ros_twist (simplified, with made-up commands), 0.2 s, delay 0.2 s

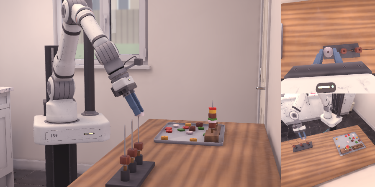R 654 225 205, 23 44 -87, 88 -47 0, 32. Base. Camera 1973 -102 432, -96 25 -12, 25 97 0

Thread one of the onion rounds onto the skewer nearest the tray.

twist: {linear: {x: -0.003, y: 0.004, z: -0.147}, angular: {x: 0.00, y: 0.00, z: 0.00}}
gripper: {position: 0.031}
cmd_vel: {linear: {x: 0.000, y: 0.000}, angular: {z: 0.00}}
